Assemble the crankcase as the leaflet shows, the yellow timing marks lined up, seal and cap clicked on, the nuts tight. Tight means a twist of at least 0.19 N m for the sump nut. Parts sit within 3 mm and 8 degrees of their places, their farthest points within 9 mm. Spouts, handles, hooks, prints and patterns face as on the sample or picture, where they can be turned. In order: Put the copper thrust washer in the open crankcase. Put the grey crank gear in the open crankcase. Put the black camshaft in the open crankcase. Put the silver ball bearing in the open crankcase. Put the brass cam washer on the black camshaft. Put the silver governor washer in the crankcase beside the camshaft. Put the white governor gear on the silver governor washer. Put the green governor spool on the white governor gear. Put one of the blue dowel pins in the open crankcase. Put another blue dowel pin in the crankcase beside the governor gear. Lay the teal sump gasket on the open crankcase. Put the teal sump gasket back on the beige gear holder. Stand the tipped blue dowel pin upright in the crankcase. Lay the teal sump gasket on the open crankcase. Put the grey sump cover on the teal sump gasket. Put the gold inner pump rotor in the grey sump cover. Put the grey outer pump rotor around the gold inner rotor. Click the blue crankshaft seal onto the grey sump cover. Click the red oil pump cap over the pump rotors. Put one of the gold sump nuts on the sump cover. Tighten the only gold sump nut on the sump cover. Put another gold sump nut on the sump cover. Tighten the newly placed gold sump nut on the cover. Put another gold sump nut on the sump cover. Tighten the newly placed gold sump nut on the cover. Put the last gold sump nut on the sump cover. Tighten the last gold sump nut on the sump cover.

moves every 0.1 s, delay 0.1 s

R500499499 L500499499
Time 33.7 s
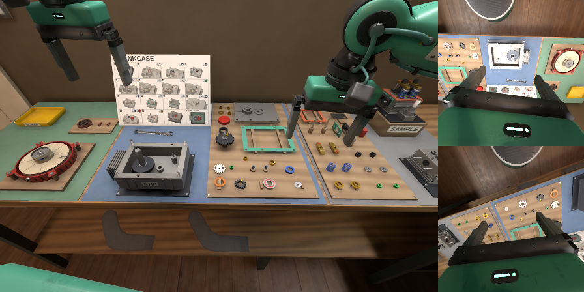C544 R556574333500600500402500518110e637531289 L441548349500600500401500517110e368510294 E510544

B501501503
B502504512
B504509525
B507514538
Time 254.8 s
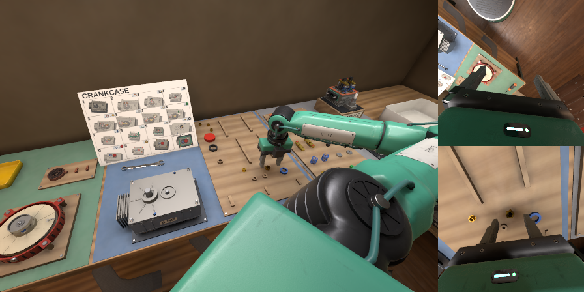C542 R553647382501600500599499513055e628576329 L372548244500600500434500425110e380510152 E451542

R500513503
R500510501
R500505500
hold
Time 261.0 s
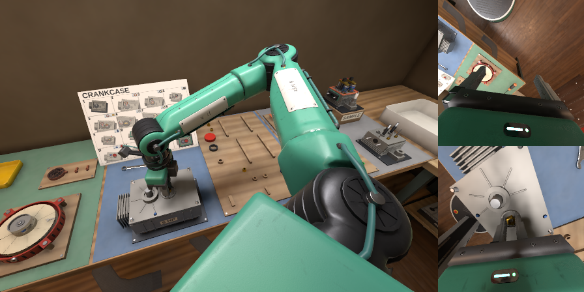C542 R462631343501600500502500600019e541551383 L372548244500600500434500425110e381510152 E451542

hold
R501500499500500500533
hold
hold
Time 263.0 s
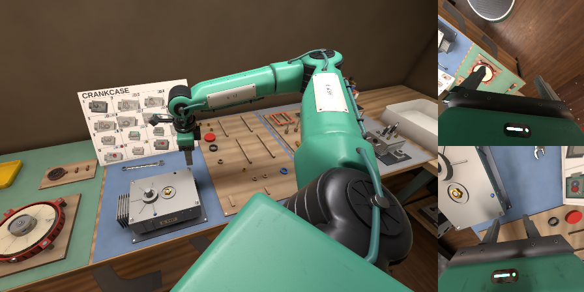C542 R479627377500600500486500599052e570554379 L372548244500600500434500425110e380510152 E451542

R522522544501495500500
R522521544501494500500
R522522543501494500500
R522521543500495500500
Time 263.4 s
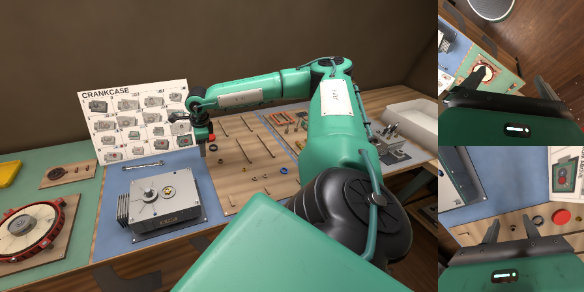C542 R487635393501600500479500598052e575556377 L372548244500600500434500425110e380510152 E451542

R522521542500495500500
R519518537501496500500
R516515530501497500500
R510510520501498500500
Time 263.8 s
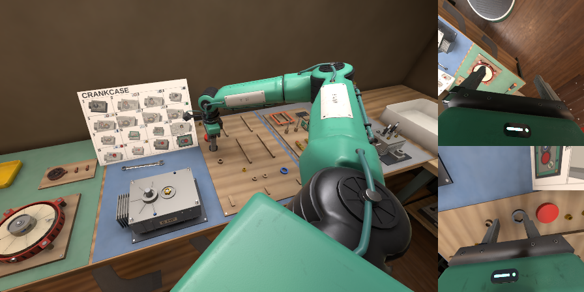C542 R497645411501600500472500596052e578560376 L372548244500600500434500425110e380510152 E451542

R506505511501498500500e496497501
R502501504e495497502
hold
hold
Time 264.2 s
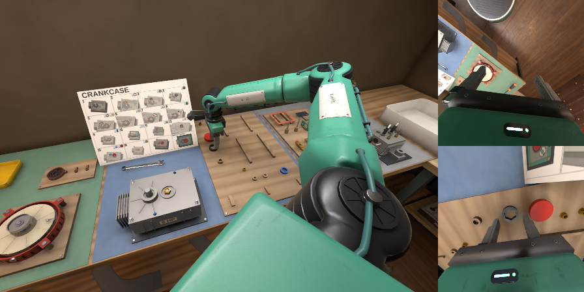C542 R498646415501600501470500596052e577559377 L372548244500600500434500425110e380510152 E451542

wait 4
R500498498
hold
hold
hold
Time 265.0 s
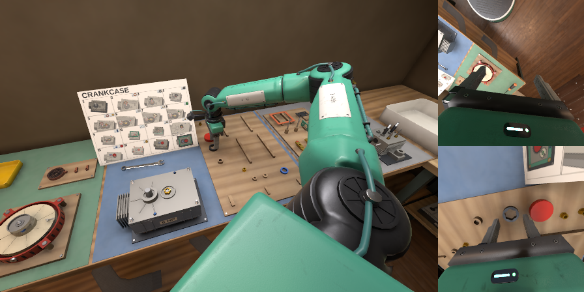C542 R498646414501600501471499596052e577559376 L372548244500600500434500425110e380510152 E451542

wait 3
R498506499
R496512498
R496514498499499500500
R498510499
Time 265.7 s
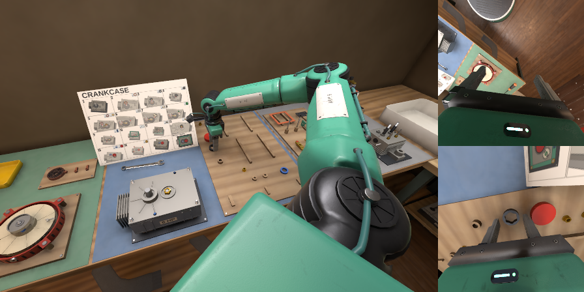C542 R497650414501600500470500595052e575560377 L372548244500600500434500425110e380510152 E451542

R500505499
hold
hold
hold
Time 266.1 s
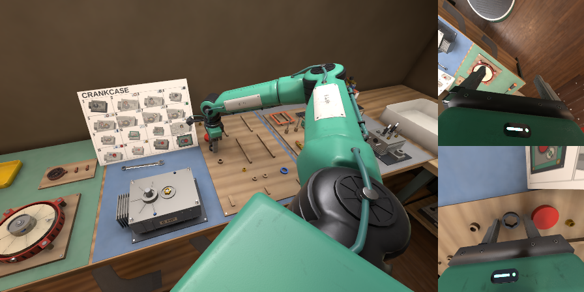C542 R497652414501600500470500595052e574561378 L372548244500600500434500425110e380510152 E451542

R500499499500500500460
R500499499500500500460
R500499499500500500460
R501499499501500501490
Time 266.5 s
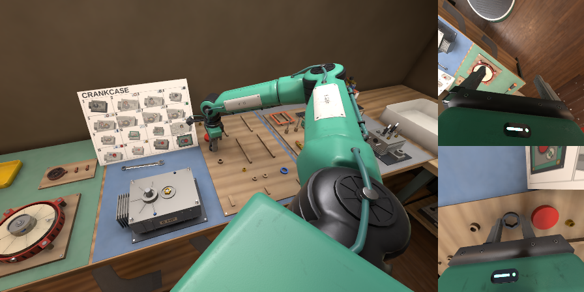C542 R497652414501600500470500595039e574561378 L372548244500600500434500425110e380510152 E451542

R501499499501500501490
R501499499500500500490
hold
hold
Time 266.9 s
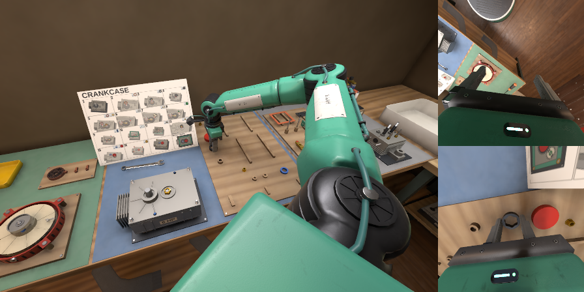C542 R497652414500600500470500595039e574561377 L372548244500600500434500425110e380510152 E451542

hold
hold
R499491498
R498481495
R497470490
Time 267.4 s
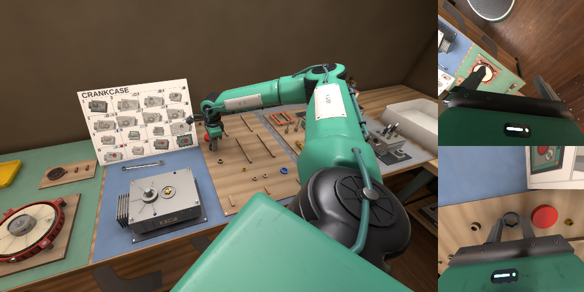C542 R496648413500600500470500595039e576560377 L372548244500600500434500425110e380510152 E451542

R494463484
R489463474
R484468463
R480476456e494491502
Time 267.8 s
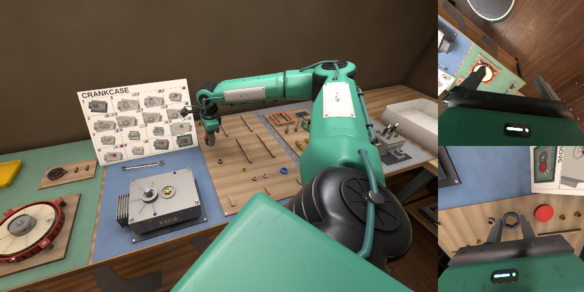C542 R493636406500600500470500595039e578558376 L372548244500600500434500425110e380510152 E451542

R477481452500501500500e488489504
R478485451
R478487450
R478487450
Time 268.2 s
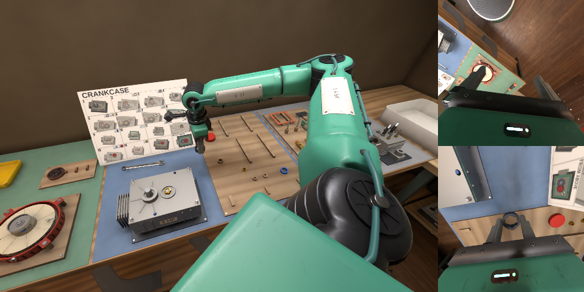C542 R482628384500600501471499596039e573554378 L372548244500600500434500425110e381510152 E451542

R477488450
R477488450e468488507
R477490450
R477493450
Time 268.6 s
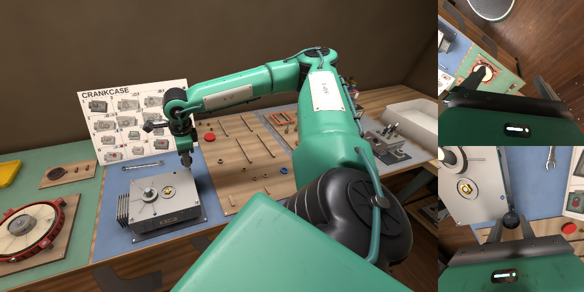C542 R472623363500600501471499596039e561550381 L372548244500600500434500425110e381510152 E451542

R478498451
R481504457
R485510466
R491509478
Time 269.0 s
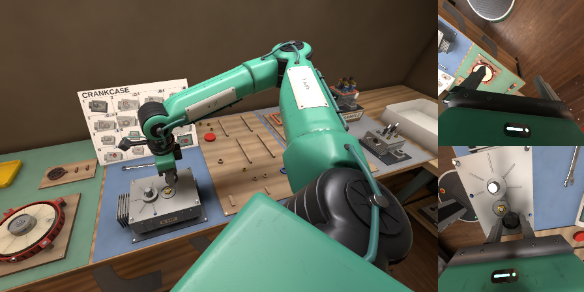C542 R464625346500600501471499596039e546549383 L372548244500600500434500425110e381510152 E451542

R495506488e484499500
R499502495
hold
hold
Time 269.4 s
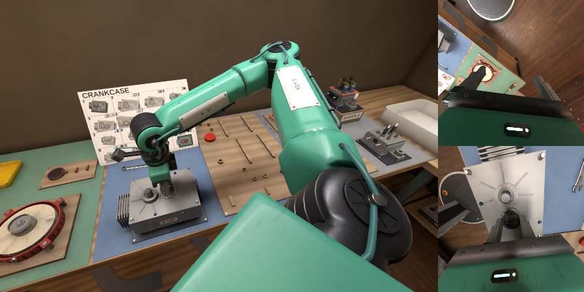C542 R462627343500600501471499596039e542549383 L372548244500600500434500425110e381510152 E451542

hold
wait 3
R501500500
hold
hold
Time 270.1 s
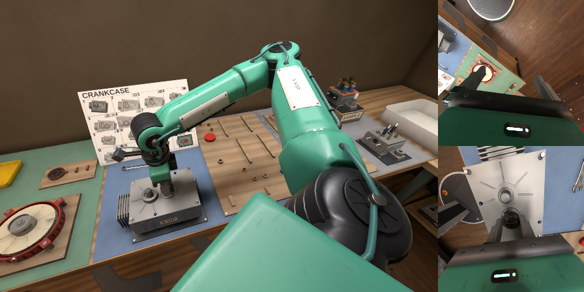C542 R462627343500600500471500596039e542549383 L372548244500600500434500425110e381510152 E451542

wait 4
R501502499
R501505499
R501507499
R501507500
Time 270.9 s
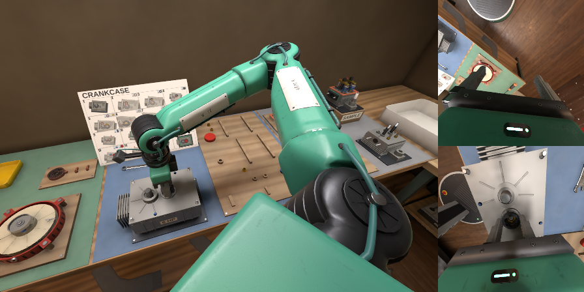C542 R462629343500600500471500596039e542550383 L372548244500600500434500425110e381510152 E451542

R501507500
R501505499
R501504499
hold
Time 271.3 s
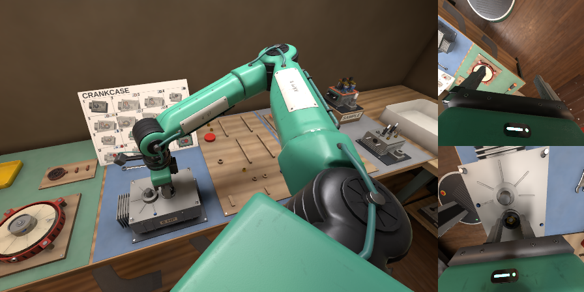C542 R462631343500600501471499596039e541551383 L372548244500600500434500425110e380510152 E451542

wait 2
R500503499
R499502499
R499502500
R499502501499500500500
R500502501
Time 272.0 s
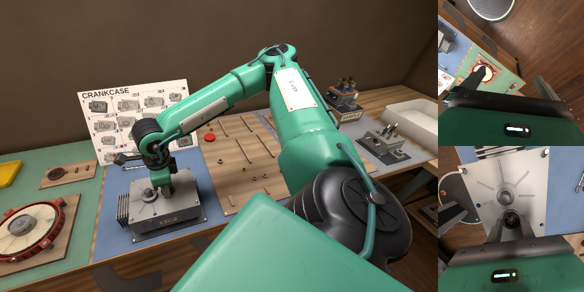C542 R462630343500600501471499596039e541551383 L372548244500600500434500425110e380510152 E451542

R501502502
R502502501
hold
R503502500
R503502499
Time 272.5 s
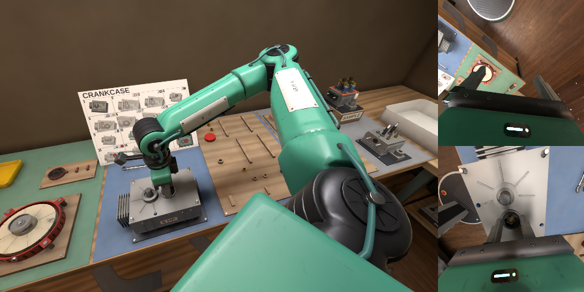C542 R462630343500600501471500596039e542551383 L372548244500600500434500425110e381510153 E451542

R502502498
R501502497
hold
R499501499
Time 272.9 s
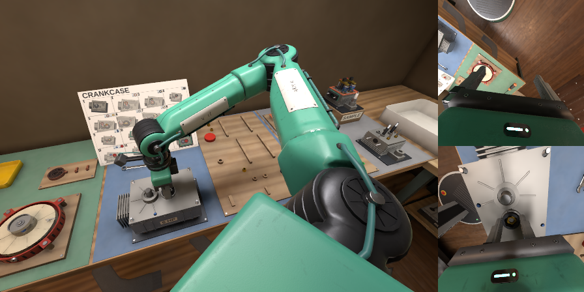C542 R462631342500600500471500596039e541551383 L372548244500600500434500425110e381510152 E451542

R499499500
R499499500
R500499500
R501499501
hold
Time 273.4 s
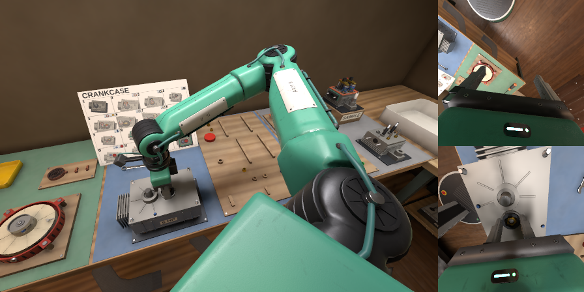C542 R462631342500600500471500596039e541551383 L372548244500600500434500425110e381510152 E451542

R501500500
hold
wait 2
R501500500500500500510
R501500500500500500508
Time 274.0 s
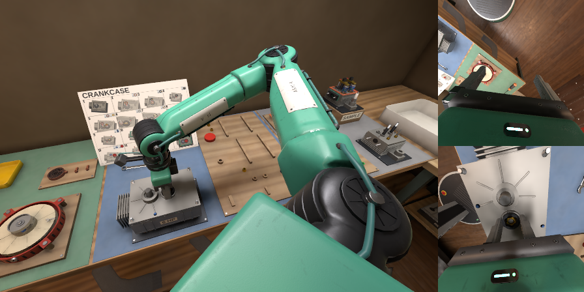C542 R462631343500600500471500596045e542551383 L372548244500600500434500425110e381510152 E451542

hold
hold
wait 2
R502491500
R505483500
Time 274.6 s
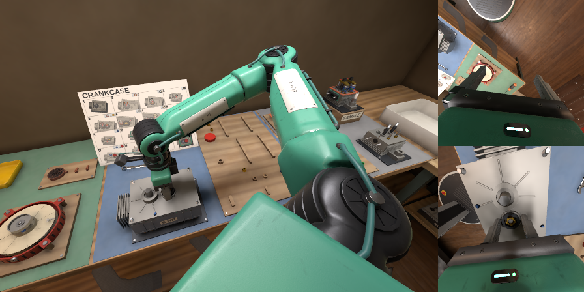C542 R462630343500600500471500596047e542551383 L372548244500600500434500425110e381510152 E451542

R510477502
R516478505
R528485509e533495496
R539494514
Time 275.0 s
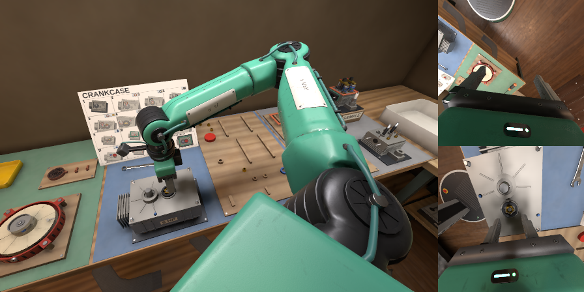C542 R469622345500600500471500596047e552548382 L372548244500600500434500425110e381510152 E451542

R548503516
R551509517
R552511518
R552512518
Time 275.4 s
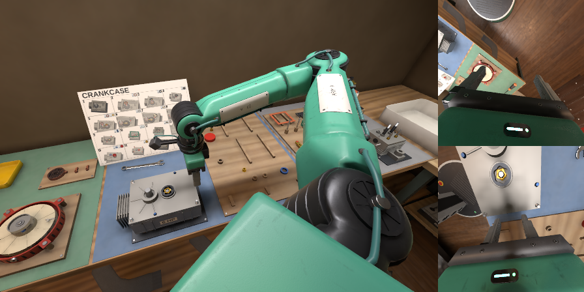C542 R489625352500600500471500596047e578555376 L372548244500600500434500425110e380510152 E451542

R551512518
R551513518
R551512518
R551512517
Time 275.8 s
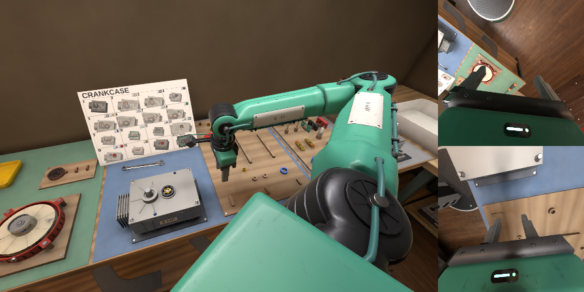C542 R510631360500600500471500596047e603563362 L372548244500600500434500425110e380510152 E451542

R551512517e545520456
R551512518
R550512518
R551513518e532512455
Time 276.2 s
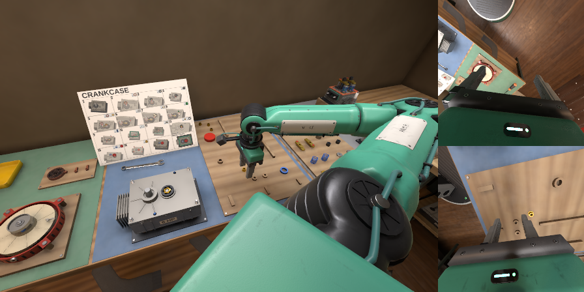C542 R529635366500600499471500596047e617569347 L372548244500600500434500425110e380510152 E451542

R550512517e525512458
R551512517e522507460
R551512518e518504464
R550512517e514504468
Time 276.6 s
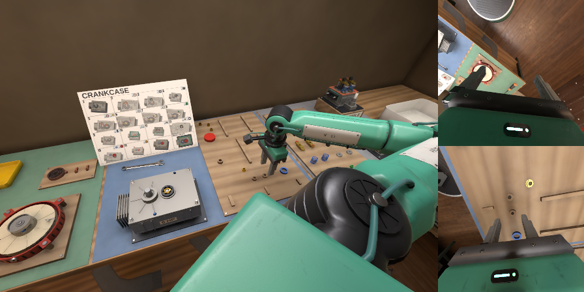C542 R553642375500600499471501596047e630574325 L372548244500600500434500425110e380510153 E451542

R544510515e510504474
R536508512e507502481
R524505508
R514502505
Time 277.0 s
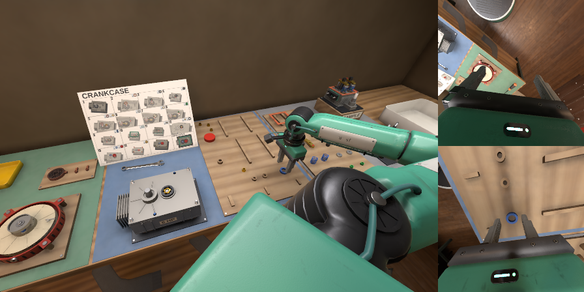C542 R568646380500600499471501596047e633576316 L372548244500600500434500425110e380510153 E451542

R506500502
hold
R500499499501501500500
hold
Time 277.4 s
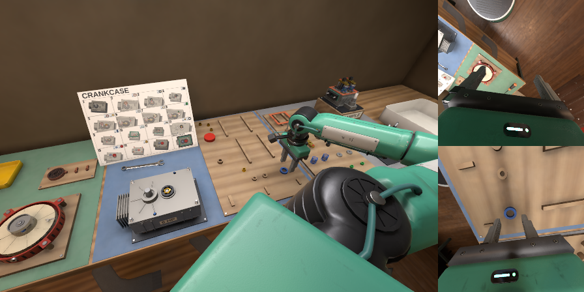C542 R570646381500600500471500596047e634575315 L372548244500600500434500425110e380510153 E451542

hold
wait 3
R499499498
hold
hold
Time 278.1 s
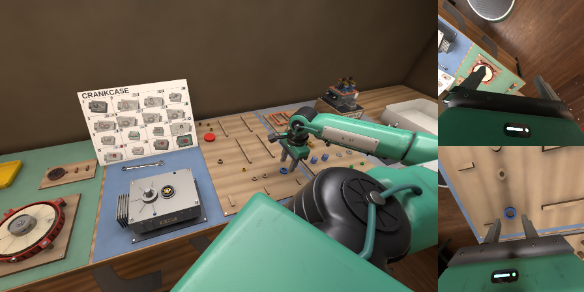C542 R569646381500600500471500596047e634575315 L372548244500600500434500425110e380510153 E451542

hold
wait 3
R498506498
R497513498
R497514498
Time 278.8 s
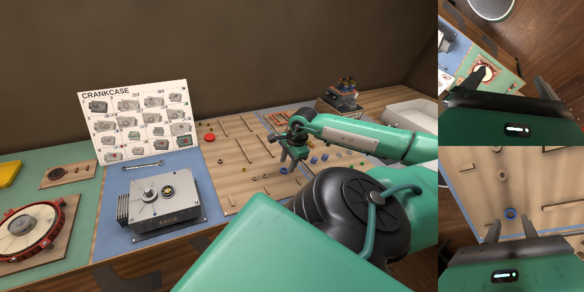C542 R569648380500600500471500596047e633575316 L372548244500600500434500425110e380510153 E451542

R498510499e498503504
R499505499
hold
hold
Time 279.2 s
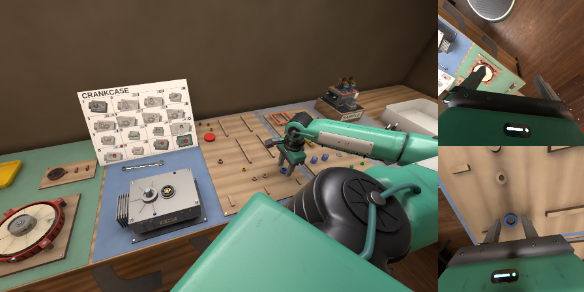C542 R568652380500600500471500596047e633576317 L372548244500600500434500425110e380510153 E451542

hold
R501499499500499500460
R501499499500499500460
R500499499500500500462
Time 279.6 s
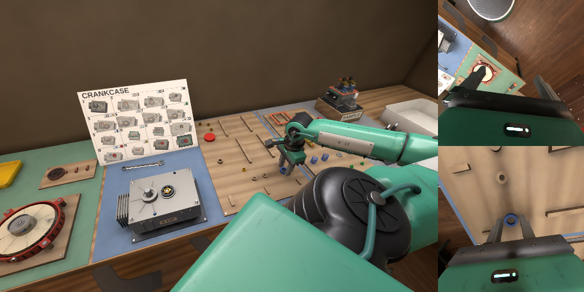C542 R568652380500600500471500596030e633576317 L372548244500600500434500425110e380510153 E451542

hold
hold
hold
R499491498
R496482498
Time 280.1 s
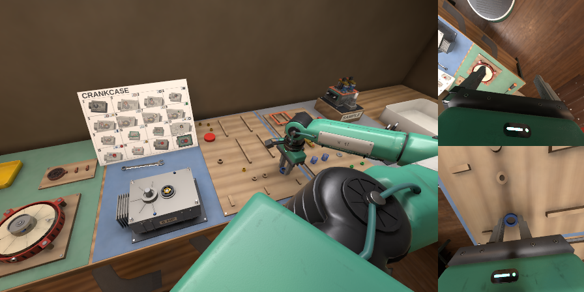C542 R568652380500600500471500596030e633576317 L372548244500600500434500425110e380510153 E451542

R491471496e500501500
R485465493e498501504
R474466489e495498513
R462471485e491498523
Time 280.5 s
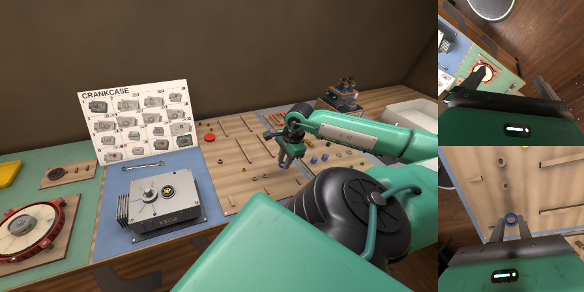C542 R561638378500600500471500596030e632575319 L372548244500600500434500425110e380510153 E451542

R454479483e487495532
R451485482e482494538
R450489480e479493541
R449490480e475490544
